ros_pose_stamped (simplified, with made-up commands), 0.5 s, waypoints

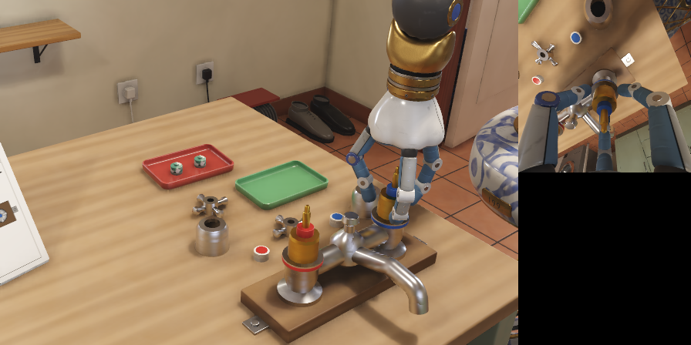R 456 66 97, 1 0 -100, -52 86 0, 45, tips 0 -30 146, 26 15 147, -27 15 146. Camera 970 633 556, -42 -76 -50, -88 47 4
pose: {position: {x: 0.4561, y: 0.0661, z: 0.0967}, orientation: {x: -0.268, y: 0.963, z: -0.001, w: 0.003}}
gripper: {position: 0.0451}
thumb: {thumb_x: 0.0000, thumb_y: -0.0305, thumb_z: 0.1462}
index: {index_x: 0.0264, index_y: 0.0150, index_z: 0.1466}
middle: {middle_x: -0.0268, middle_y: 0.0154, middle_z: 0.1464}

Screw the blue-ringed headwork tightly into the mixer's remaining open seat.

pose: {position: {x: 0.4563, y: 0.0655, z: 0.0963}, orientation: {x: -0.723, y: 0.691, z: -0.001, w: 0.005}}
gripper: {position: 0.0458}
index: {index_x: 0.0266, index_y: 0.0157, index_z: 0.1466}
middle: {middle_x: -0.0268, middle_y: 0.0155, middle_z: 0.1463}
